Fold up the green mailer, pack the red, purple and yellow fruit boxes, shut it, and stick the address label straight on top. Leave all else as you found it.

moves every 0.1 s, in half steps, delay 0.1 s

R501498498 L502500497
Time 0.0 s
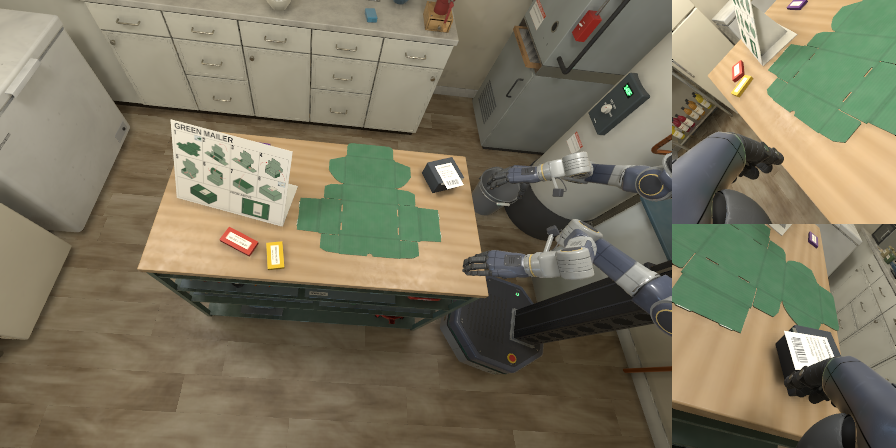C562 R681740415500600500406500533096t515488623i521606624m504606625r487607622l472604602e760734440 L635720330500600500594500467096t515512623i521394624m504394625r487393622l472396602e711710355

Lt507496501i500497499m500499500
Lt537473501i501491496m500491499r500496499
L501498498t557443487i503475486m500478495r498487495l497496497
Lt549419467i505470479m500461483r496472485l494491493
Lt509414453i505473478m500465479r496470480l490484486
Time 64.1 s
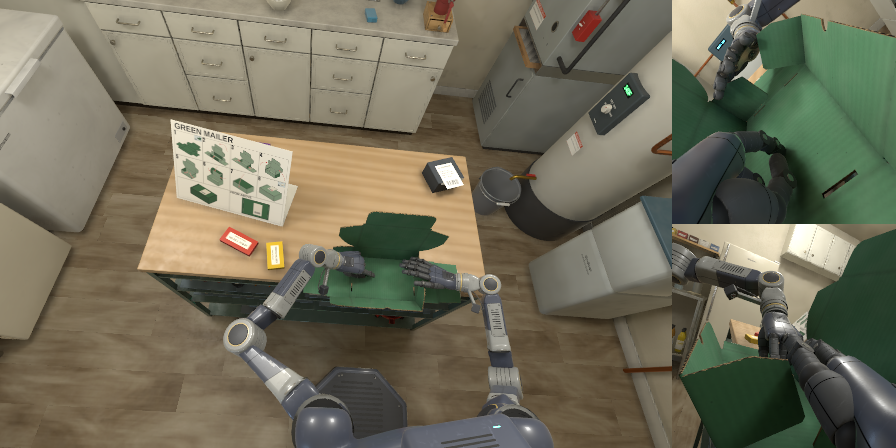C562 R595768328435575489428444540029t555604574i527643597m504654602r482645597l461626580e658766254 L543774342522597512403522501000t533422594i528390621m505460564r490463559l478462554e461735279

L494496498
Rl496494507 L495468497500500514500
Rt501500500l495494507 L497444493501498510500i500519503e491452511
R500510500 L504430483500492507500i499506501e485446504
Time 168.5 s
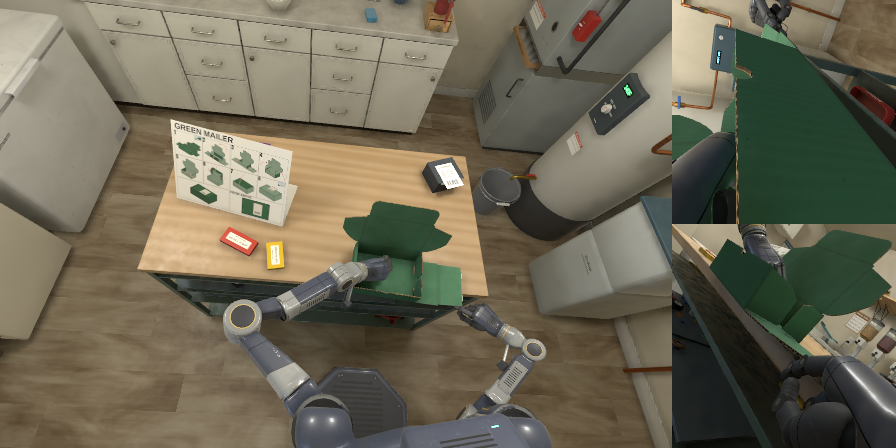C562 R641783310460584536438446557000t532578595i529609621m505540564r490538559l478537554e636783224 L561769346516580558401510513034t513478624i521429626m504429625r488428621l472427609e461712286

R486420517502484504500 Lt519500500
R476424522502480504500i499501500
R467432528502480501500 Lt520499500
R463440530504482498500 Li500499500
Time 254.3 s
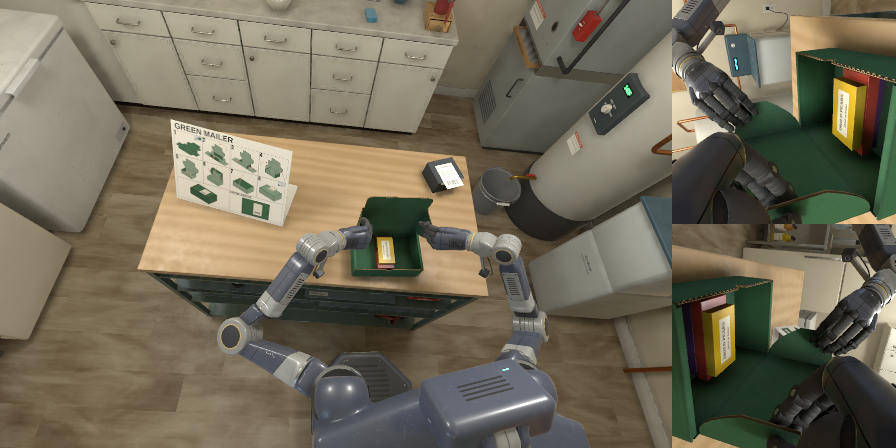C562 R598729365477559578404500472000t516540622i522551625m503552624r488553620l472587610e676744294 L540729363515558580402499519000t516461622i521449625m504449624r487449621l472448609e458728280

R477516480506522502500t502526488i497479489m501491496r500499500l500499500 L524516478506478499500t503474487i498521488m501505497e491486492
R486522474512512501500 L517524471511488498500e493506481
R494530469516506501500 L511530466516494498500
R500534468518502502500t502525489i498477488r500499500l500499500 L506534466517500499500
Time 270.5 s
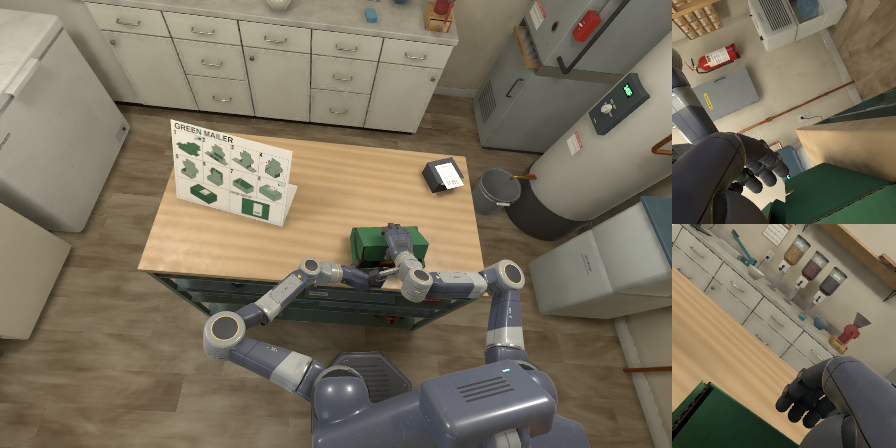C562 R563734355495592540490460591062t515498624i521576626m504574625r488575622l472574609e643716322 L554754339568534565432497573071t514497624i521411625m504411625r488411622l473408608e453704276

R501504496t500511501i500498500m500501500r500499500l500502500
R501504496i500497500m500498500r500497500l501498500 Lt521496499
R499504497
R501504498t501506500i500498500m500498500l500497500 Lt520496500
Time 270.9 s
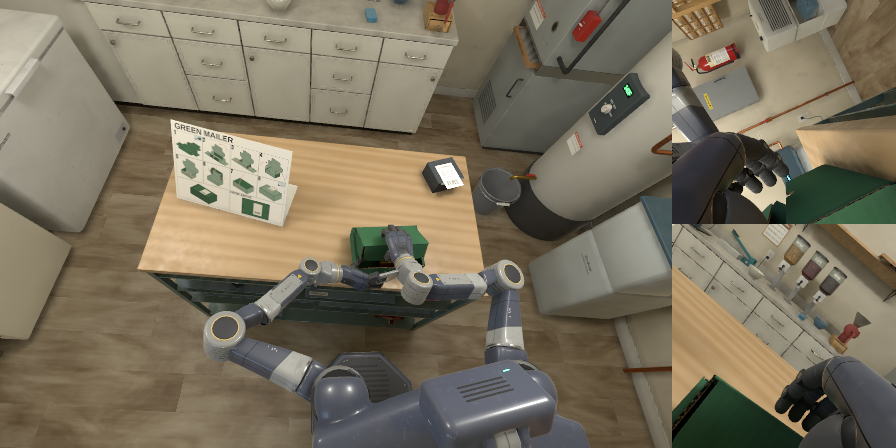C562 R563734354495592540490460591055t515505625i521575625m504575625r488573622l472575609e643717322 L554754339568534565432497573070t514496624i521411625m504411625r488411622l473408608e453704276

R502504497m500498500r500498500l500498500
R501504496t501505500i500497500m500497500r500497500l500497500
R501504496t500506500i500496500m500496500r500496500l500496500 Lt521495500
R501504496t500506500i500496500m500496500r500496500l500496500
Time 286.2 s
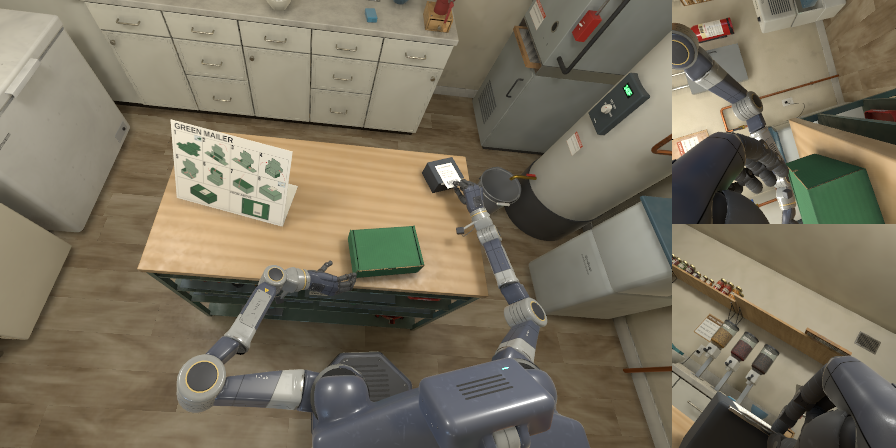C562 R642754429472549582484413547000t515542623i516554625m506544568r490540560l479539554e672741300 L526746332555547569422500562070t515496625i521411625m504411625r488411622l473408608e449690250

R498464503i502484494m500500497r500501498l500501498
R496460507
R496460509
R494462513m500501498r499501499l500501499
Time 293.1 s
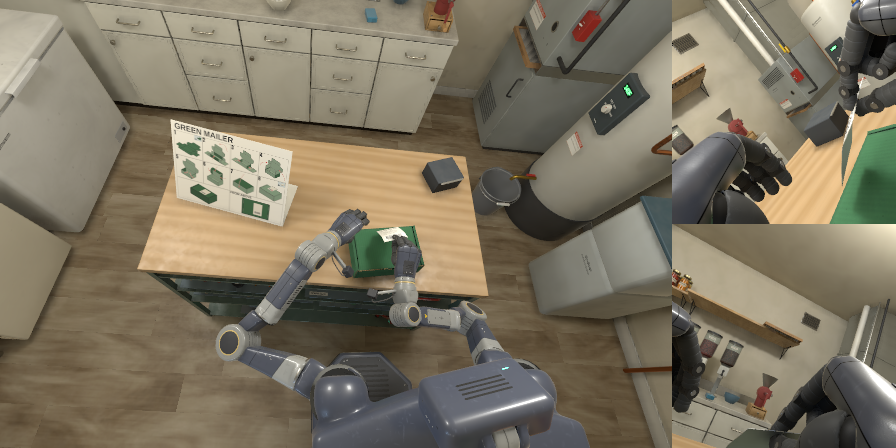C562 R568727355492550586522417551000t513542623i517551624m506545563r490543556l478541551e636762301 L540733364536585539443553437050t515486624i521421626m504421625r488420622l473418609e457732275

R499518497497516519500e476504501
R499526497498508511500e492506494
R503530495e504512486
R504530491502502501500e509516482
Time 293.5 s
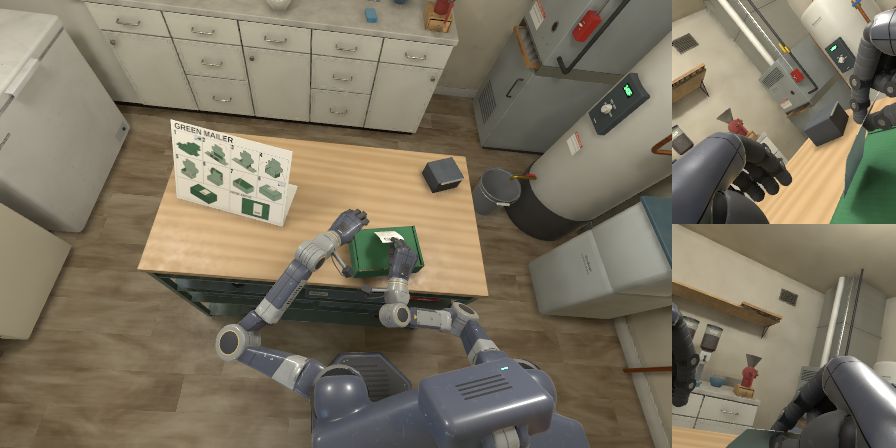C562 R567731355494551586537421550000t513542623i517551624m506545563r490543556l478541551e630764300 L540733365536585539443553437050t515486624i521421626m504421625r488420622l473418609e457732275

R504530486e509516482
R503528481
R503526478
R504528479
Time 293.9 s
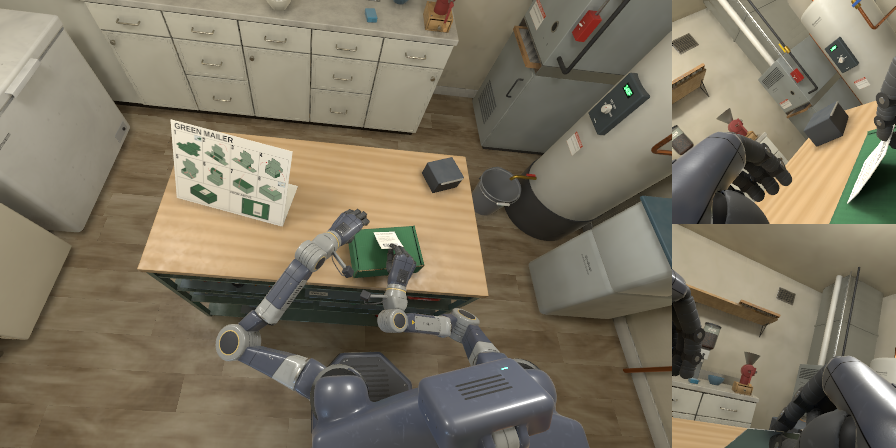C562 R568738351494551586537421549000t513542623i517551624m506545563r490543556l478541551e632767296 L540733364536585539443553437050t515486624i521421626m504421625r488420622l473418609e457732276

R505530482
R504530483
R503532485
R503530488
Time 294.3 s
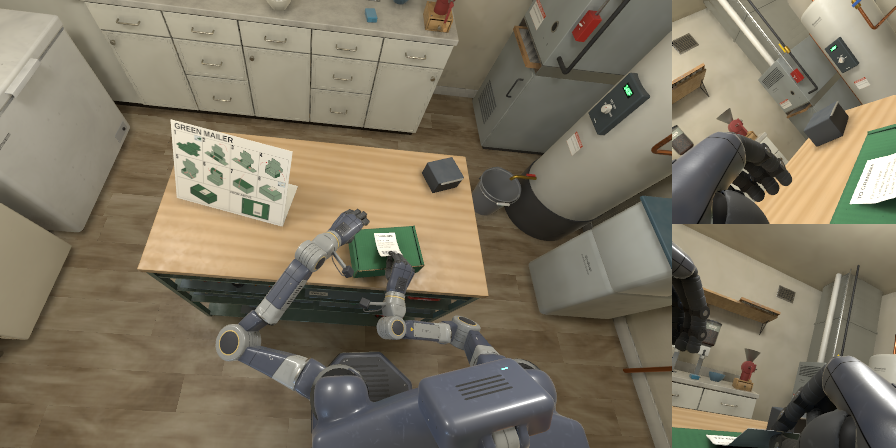C562 R569745348494551586537421549000t513542623i517551624m506545563r490543556l478541551e634771291 L540733364536585539443553437050t515486624i521421626m504421625r488420622l473418609e457732276

R503518492t510513496i502489496
hold
R502500497
hold
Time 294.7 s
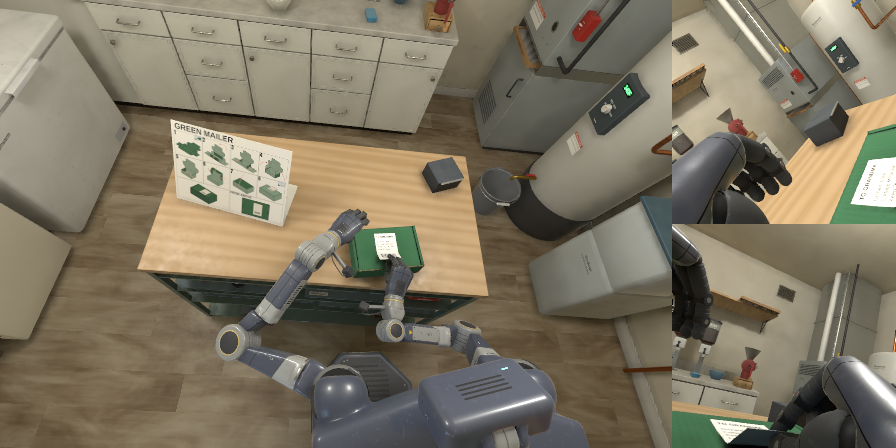C562 R569748347494551586537421549000t514542624i517551625m506545563r490543556l478541551e635773288 L540733364536585539443553437050t515486624i521421626m504421625r488420622l473418609e457732276

hold
hold
R504498498
hold
hold
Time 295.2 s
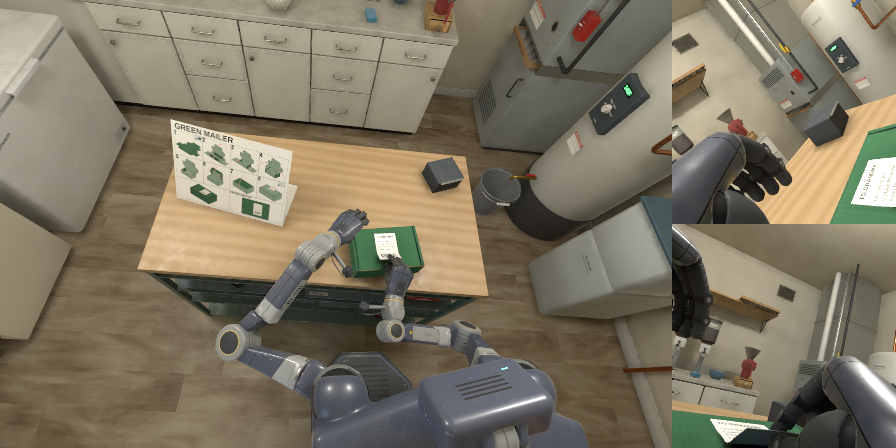C562 R569748347494551586537421549000t514542624i517552625m506545563r490543556l478541551e635773288 L540733364536585539443553437050t515486624i521421626m504421625r488420622l473418609e457732276

hold
L533508508
L564516516
L579518519e531494554
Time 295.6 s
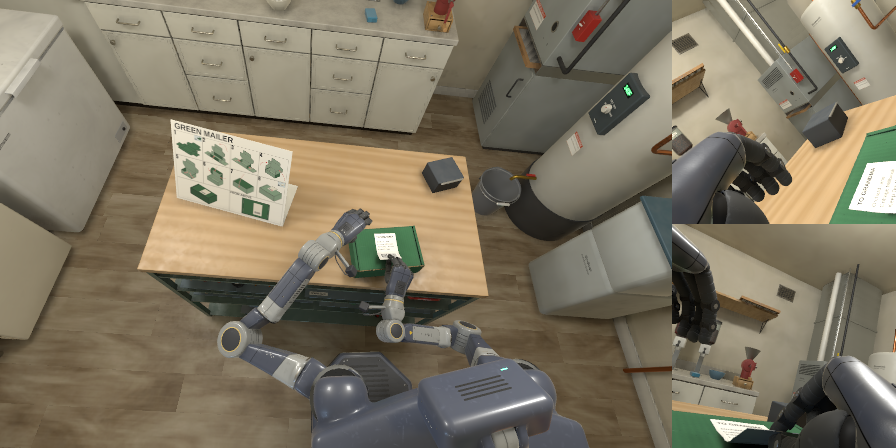C562 R569748347495551586537421549000t514542624i517552625m506545563r490543556l478541551e635773288 L544734366536585539443553437050t515486624i521421626m504421625r488420622l473418609e458732277

L576518520e535494555
R502498497 L574518518e539500553
R502498497 L573518517
L568518517
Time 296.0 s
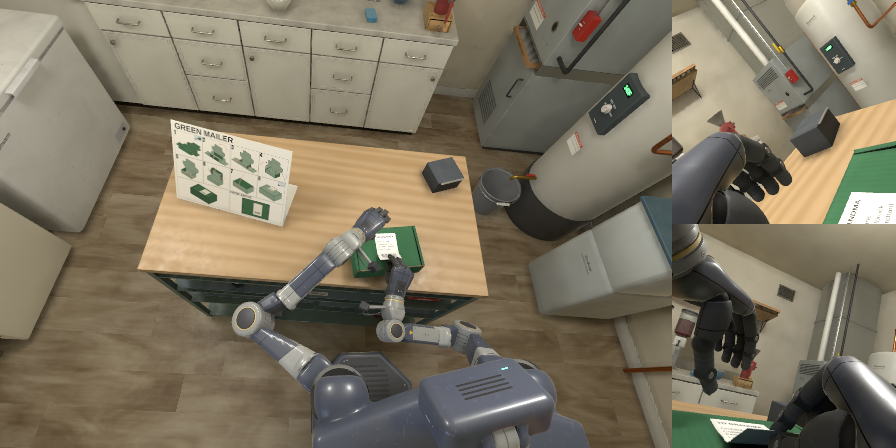C562 R569748347495551586537421549000t514542624i517552625m506545563r490543556l478541551e635773288 L560739371536585539443553437050t515486624i521421626m504421625r488420622l473418609e466731289

L559520513
L537522506
L516524498
L505524496
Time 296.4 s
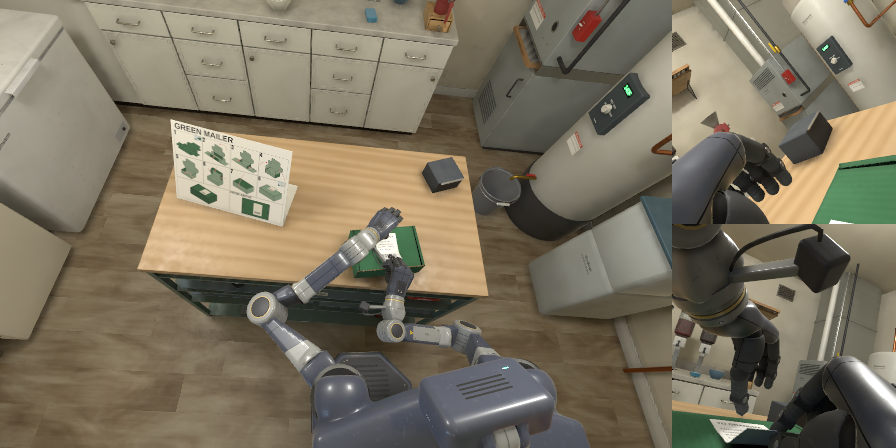C562 R569748347494551586537421549000t514542624i517552625m506545563r490543556l478541551e635773287 L571744374536585539443553437050t515486624i521421626m504421625r488420622l473418609e474735297

L503524495
L502522497
L504524498
L506516499t500505501
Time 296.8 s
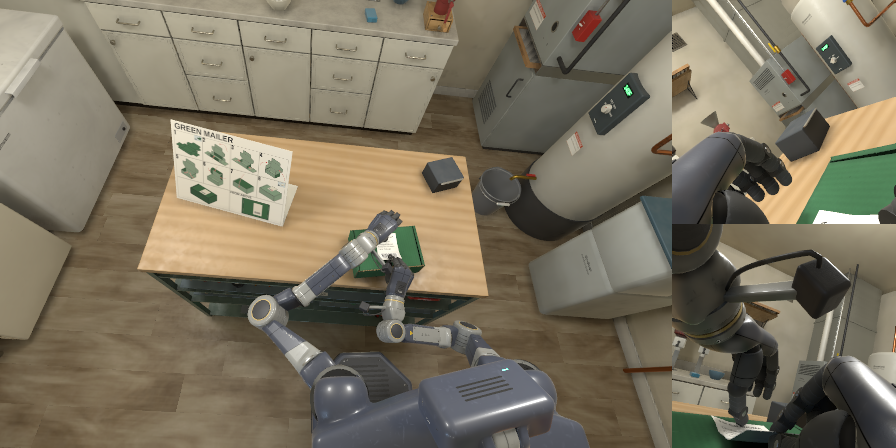C562 R569748346495551586537421549000t514542624i517552625m506545563r490543556l478541551e635773287 L571747373536585539443553437045t515481623i521421626m504421625r488420622l473418609e474738295

L507508500t500507502
L508496491t501509502e497494501
L507488478t501510501e495496497
L507488461t502510501
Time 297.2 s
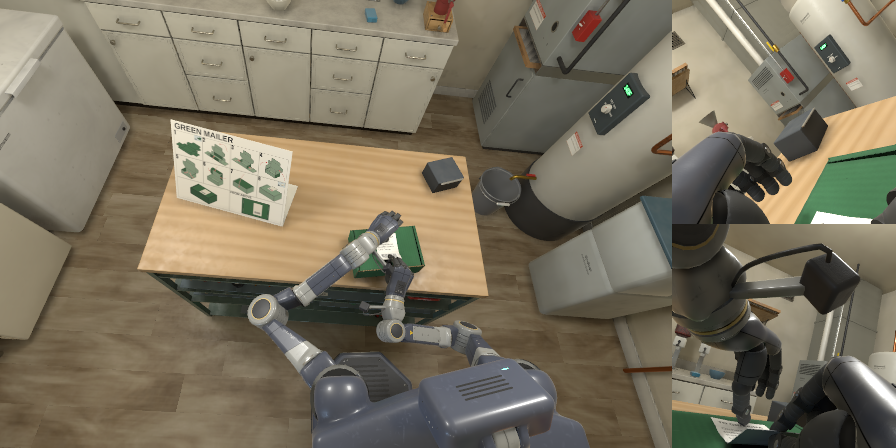C562 R569748347494551586537421549000t514542624i517552625m506545563r490543556l478541551e635773287 L572746372535585539443552437047t514483625i521421626m504421625r488420622l473418609e474737296

R502498497500500500500 L505494453t501506500
L503506466t500499500
L504518483
L504528493t501499500
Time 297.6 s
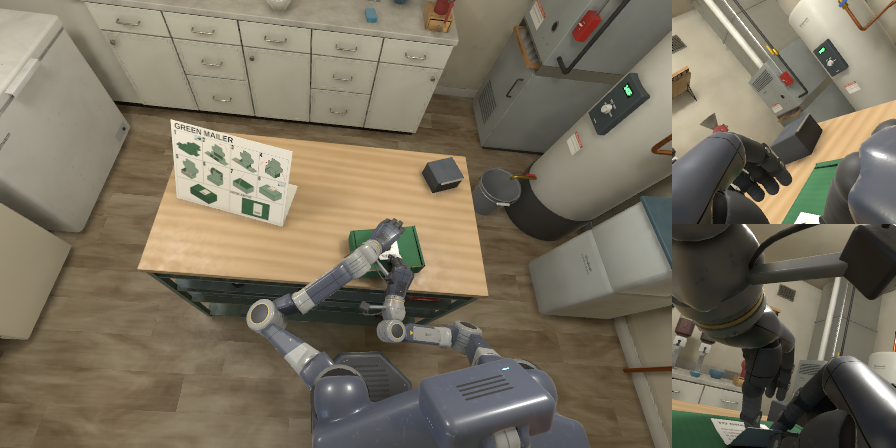C562 R569748347495551586537421549000t514542624i517552625m506545563r490543556l478541551e635773287 L572746364536585540443553437051t514487625i521421626m504421625r488420622l473418609e473740293

L505532496t502501500
L506530499t503504500
Lt503508501
L507522504t504511502
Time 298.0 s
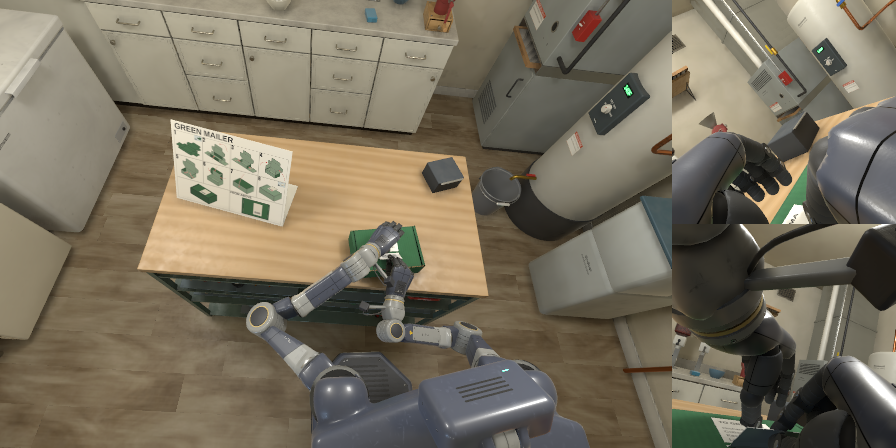C562 R569749347495551586537421549000t514542624i517552625m506545563r490543556l478541551e635773287 L572748363536585539443553437041t513477623i521421626m504421625r488420622l473418609e473742291

Lt504514502
Rt507510496i501491496 Lt504516502
Rt502503499i500497499 Lt505518502
R502494497t500499500i500501500 Lt505519502
R502492497t500498500i500502500 Lt505521502
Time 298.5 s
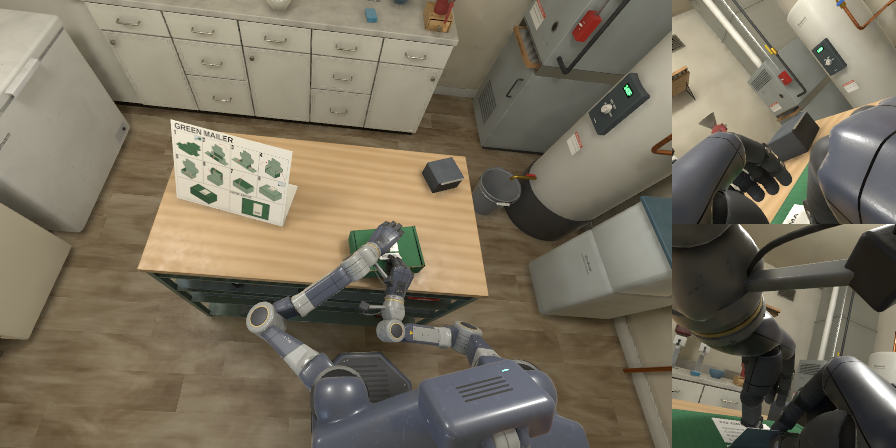C562 R569749347495551586537421549000t513541624i517552625m506545563r490543556l478541551e635773287 L572748363536585539443553437042t514477623i521421626m504421625r488420622l473418609e473742291

Rt501497500i500504500 Lt505522502
R501494498t501497500i499505500 Lt505523501
Rt502493500i499508501m500499505r500498504l500500503 Lt505524501
R500496493t503493500m500499504r500499503l500499503e500498507 Lt506526501
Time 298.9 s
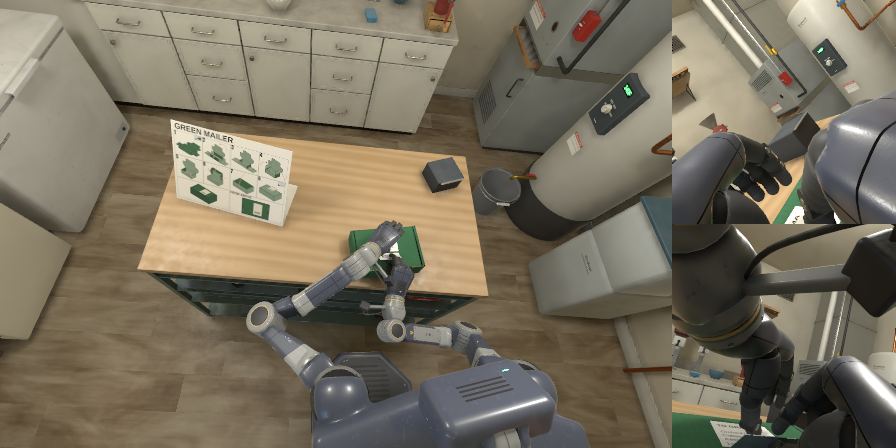C562 R569748347495551586537421549000t512536624i516556625m506545563r490543556l478541551e635772287 L572747363536585540443553438043t514479623i521421626m504421625r488420622l473418609e473742292

R501496488t504494500m500499507r500498507l501498506 Lt506527500
R501496481t505497500i499502500r500499504 Lt506528500
R501496474t505499499m500501504r500500504l500500503 Lt506528499
R501494469t505500499m500500502r500500502l500500502 Lt505527499
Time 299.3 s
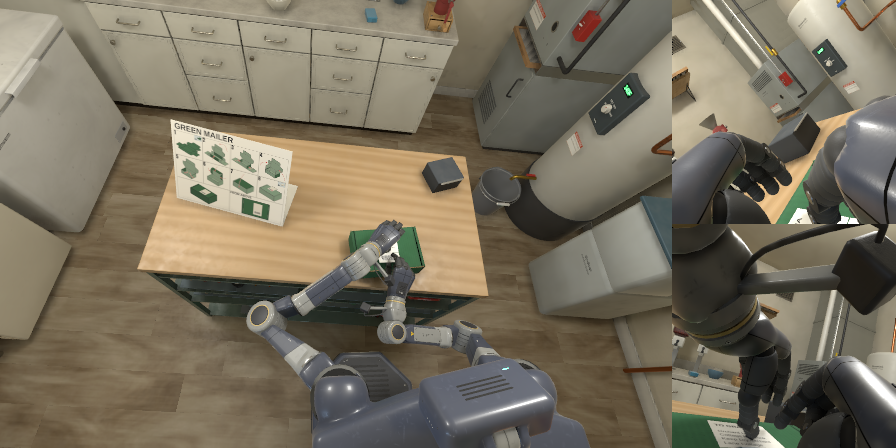C562 R570748345495551586537421549009t513529625i516562626m507544570r490541563l479539557e635772288 L572747363536585539443553438046t518482625i521421626m504421625r488420622l473418609e473742292

R500494471m500500502r500500502e494512479 Lt501526498
R500494471t504502500m500500502e492516473 Lt498525498
R500494468t504503500m500500502r500500502l501500501e493516474 Lt496524498
R501492467t503504499r500499501e493514474 Lt495522498
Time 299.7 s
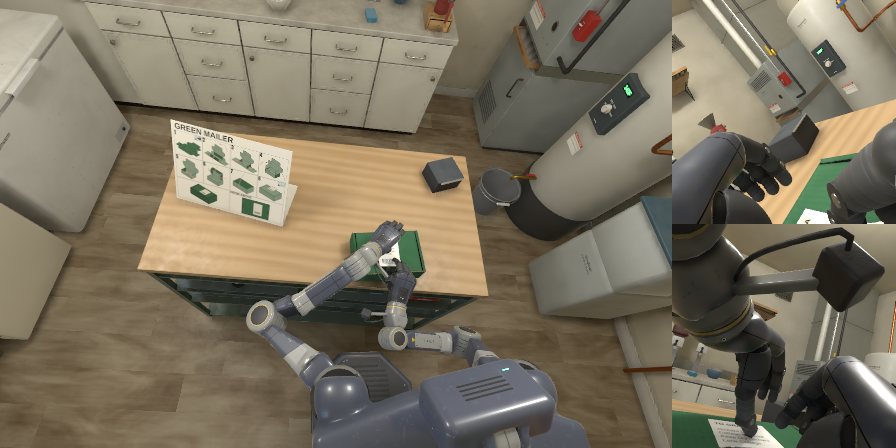C562 R570748341495551586537421549011t516527625i515562626m507544573r490541565l478539559e635775284 L573746363536585539443553437050t522486624i521421626m504421625r488420622l473418609e473741292

R502492465t502504499e495514472 L501534506502500501500t493521498
R501496469t499503499e495514472 Lt493519499
R502500482t497501500e495512475 Lt493518499
R503500492e498506484 Lt493517499
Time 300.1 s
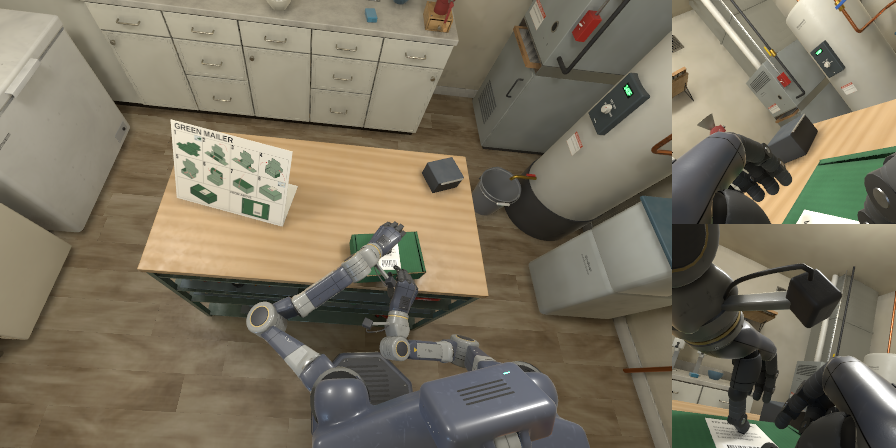C562 R570746334494551586537421549006t518531624i515562626m507544574r490540566l479539559e634778278 L573746362536585539443553438050t520486623i521421626m504421625r488420622l473418609e473741292

Lt492516499
R502502504 Lt491515499
Lt490513499
Lt490512499
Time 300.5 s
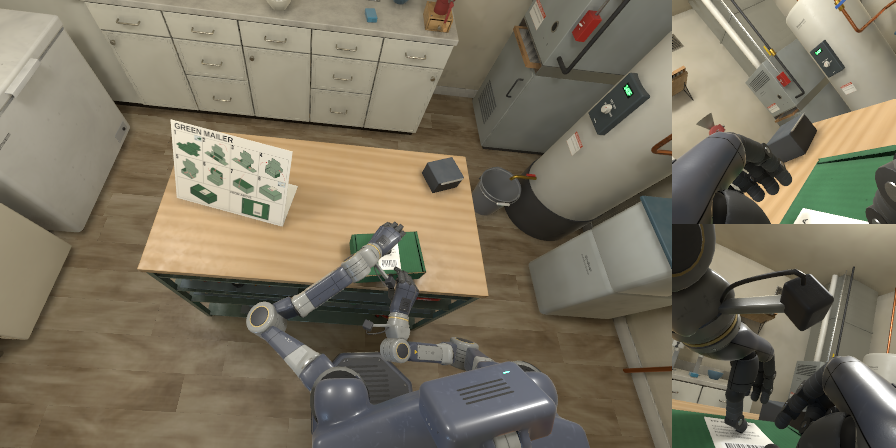C562 R571746333494551586537421549006t516532624i515562626m507544574r490540566l479539559e634778276 L573747362536585538443553437049t520485622i521421626m504421625r488420622l473418609e473742292

Lt489510500
R501502506 Lt489510500
R500504507 Lt489509500
Lt488510501
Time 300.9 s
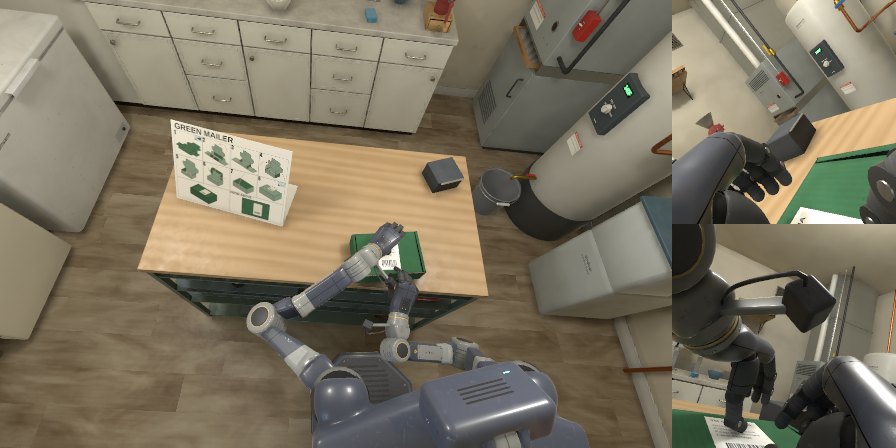C562 R571747333494551586537421549006t516532624i515562626m507544574r490540566l479539559e634778276 L573748362537585538443553437048t518484620i521421626m504421625r488420622l473418609e473742292

Lt488509501
hold
hold
R511498505497486493500e531502487 L497506512t491510501
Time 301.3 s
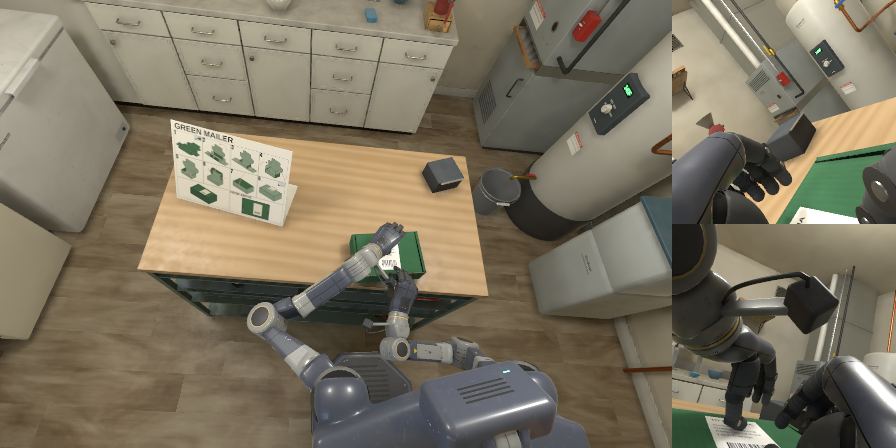C562 R571747334494551586537421549006t516532624i515562626m507544574r490540566l479539559e634778276 L573748362536585538443553437046t515482620i521421626m504421625r488420622l473418609e474742292

R522494507494474487500e563496485 L497492512
R527490503494470484500e580482498 L499484516
R524490499495468482500 L501482520502502501500t498506501
R524490499495468482500 L502486526503506499500t502501501
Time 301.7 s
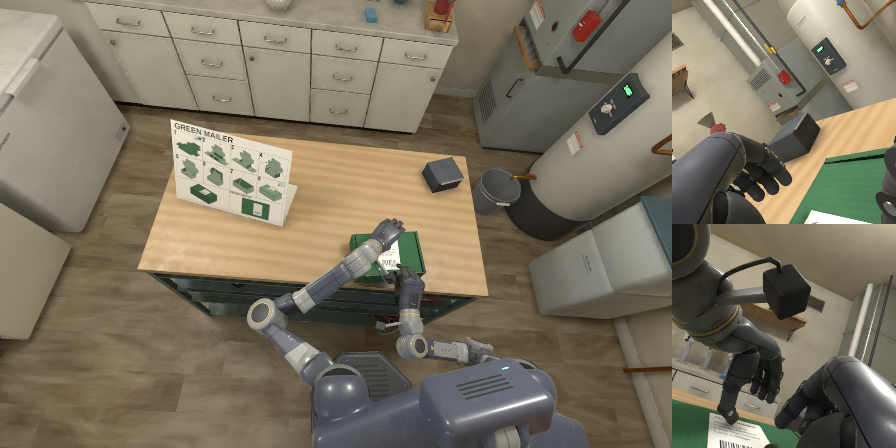C562 R574746335484555582519420557006t516532624i515562626m507544574r490540566l479539559e645777275 L573746365535585538442552437054t507490621i521421626m504421625r488420622l473418609e474740293

R526490501493468481500 L500490532501506498500t506495503
R528492502492468483500 L499494523t507495503e499478512
R527492503492468483500
R525492502493468481500
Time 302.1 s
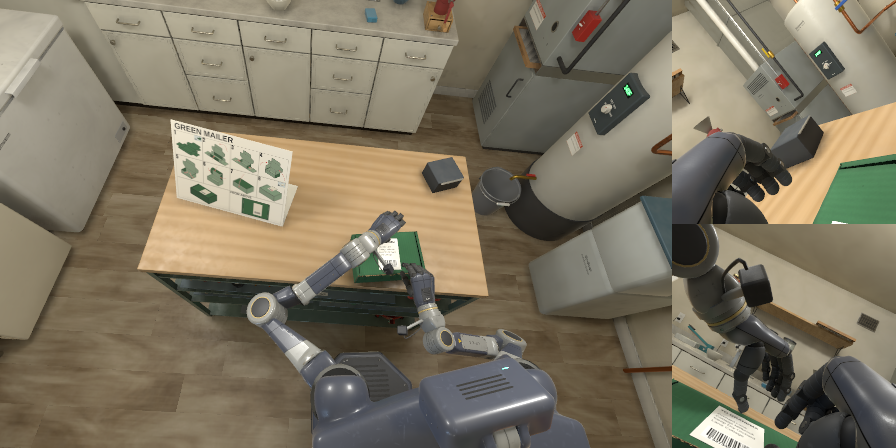C562 R580745336473562574493422563006t516532624i515562626m507544574r490540566l479539559e666765279 L573744371537585538441553439051t513487624i521421626m504421625r488420622l473418609e474735296

R523492501495468482500
R523492506494470484500
R523494513494474487500
R523502527496484492500
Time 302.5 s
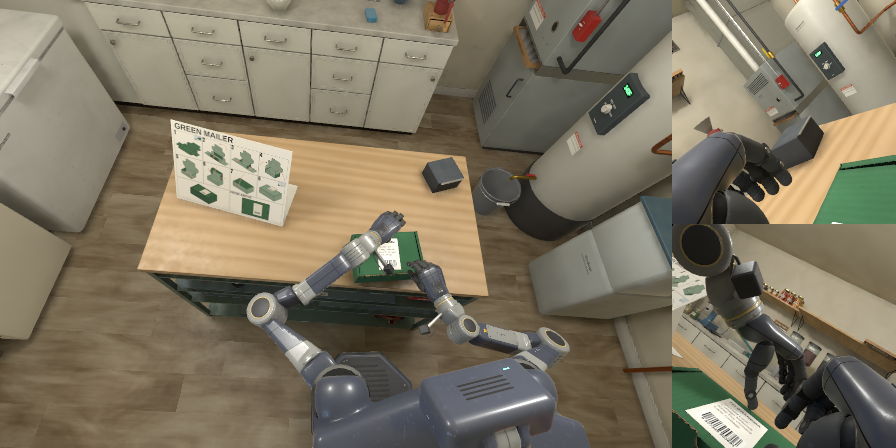C562 R585743337466569564469428562006t516532624i515562626m507544574r490540566l479539559e685746278 L573744371537585538441553439050t515486624i521421626m504421625r488420622l473418609e474735296

R522508543
R519512547e509480497
R515514542e506490499
R509520526e499508494
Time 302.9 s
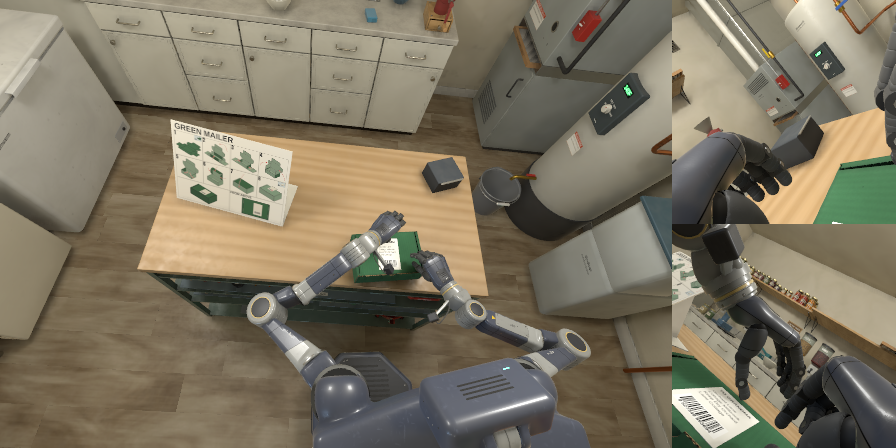C562 R589745346464571561464429561006t516532624i515562626m507544574r490540566l479539559e692735275 L573744371537585538441553439050t515486624i521421626m504421625r488420622l473418609e474735296

R502524508e495524489 L499500497
R500526500e493528488 L499510497
R499524497e493526488 L501520496
R500518500t499496502e494516494 L501520488
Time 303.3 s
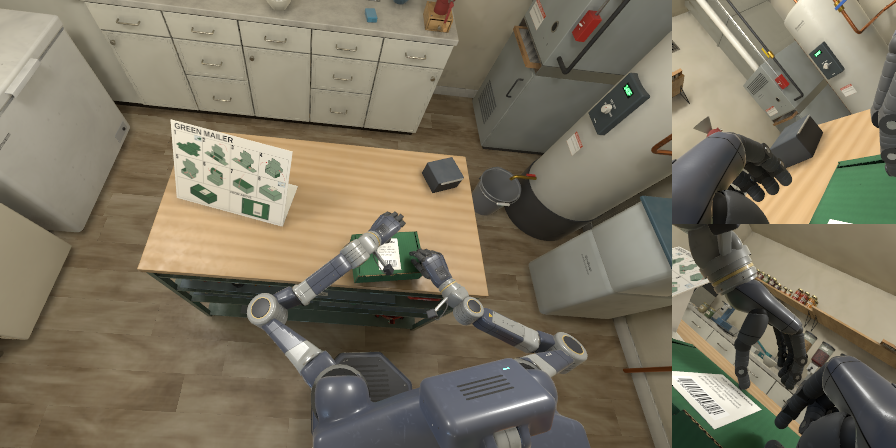C562 R590750348464570561465429561001t516537623i515562626m507544574r490540566l479539559e691738273 L573746371537585538441553439050t515486624i521421626m504421625r488420622l473418609e474735296

R498512503t499492503e496508499 L501516481
Rt499489503e496506502 L503514473
Rt499486503 L503510466t503507501
Rt499484504 L504508462t504510501
